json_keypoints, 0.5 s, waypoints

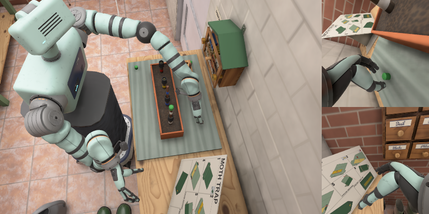R 430 -413 1044, 75 -1 -66, -4 -100 -2, 81, tips 13 -10 103, 18 89 104, 3 90 105. L 661 -48 851, 37 4 -93, -16 99 -3, 36, tips 13 -15 104, 20 -64 105, 6 -63 106. Base. Camera 531 -505 1857, -6 44 -90, 99 10 -2
{"right": {"points": [340.0, -411.5, 1123.3, 431.8, -363.0, 1044.8, 427.7, -463.5, 1042.5], "thumb": [12.6, -10.3, 103.3], "index": [17.8, 89.0, 104.3], "middle": [3.4, 89.6, 105.3]}, "left": {"points": [617.0, -51.9, 962.5, 656.4, -20.2, 850.1, 665.4, -75.2, 851.6], "thumb": [12.6, -15.2, 104.4], "index": [19.6, -63.8, 105.4], "middle": [5.7, -63.4, 105.5]}, "base": [0.0, 0.0, 0.000]}

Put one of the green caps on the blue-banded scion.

{"right": {"points": [339.9, -410.1, 1123.1, 432.0, -361.8, 1044.9, 428.0, -462.3, 1042.8]}, "left": {"points": [616.6, -51.9, 954.3, 656.5, -21.4, 842.1, 665.3, -74.1, 843.6], "thumb": [12.6, -17.2, 104.4], "index": [19.6, -61.8, 105.4], "middle": [5.7, -61.4, 105.5]}, "base": [0.1, -0.2, 0.001]}
